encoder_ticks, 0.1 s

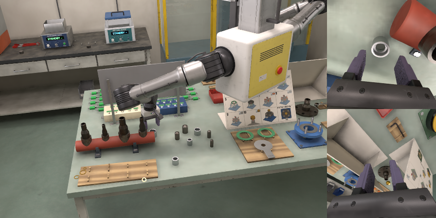R joints 8 109 -23 137 -87 67 9, 299 -420 339, 0 0 -100, 52 -85 0, 34. L joints 62 52 -99 103 64 -65 43, 438 278 80, 0 0 -100, 26 97 0, 61. Torso joints 467. Base. Camera -836 1116 1045, 70 -51 -50, -61 -79 -6
2141,3289,1785,3604,1060,2805,2153,34,2752,2641,927,3224,2776,1305,2541,61,467,0,0,2048

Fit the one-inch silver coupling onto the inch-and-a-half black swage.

2141,3289,1785,3604,1060,2805,2153,34,2737,2630,925,3209,2763,1319,2543,61,468,0,0,2048
